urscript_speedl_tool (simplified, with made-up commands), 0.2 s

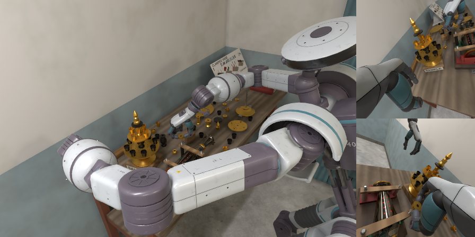R -43 811 1031, -4 100 0, -99 -4 -11, 12, tips 24 35 133, 26 79 135, 9 55 79. L -385 780 798, 0 100 0, 1 0 -100, 43, tips 21 -26 153, 30 -89 155, 5 -90 155. Base. Camera 983, -4 56 83, 100 7 0

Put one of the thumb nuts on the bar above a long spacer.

right: speedl(in_tool([0.000, 0.000, 0.000, 0.00, 0.00, 0.00]), a=5)
right: rq_move(255)
right: set_thumb([0.000, 0.000, 0.000])
right: set_index([0.000, 0.000, 0.000])
right: set_middle([0.000, 0.000, 0.000])
left: speedl(in_tool([0.000, 0.000, 0.000, 0.00, 0.00, 0.00]), a=5)
left: rq_move(162)
left: set_thumb([0.000, 0.000, 0.000])
left: set_index([0.000, 0.000, 0.000])
left: set_middle([0.000, 0.000, 0.000])
set_base([0.000, 0.000, 0.00])
